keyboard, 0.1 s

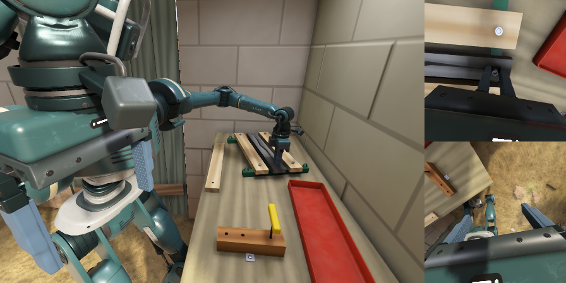R -116 161 171, 0 100 0, -42 0 -91, 110. L 283 438 763, 0 100 1, -3 1 -100, 19. Base. Camera 1322, 0 41 91, 100 0 0

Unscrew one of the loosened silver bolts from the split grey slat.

L> e7 x19
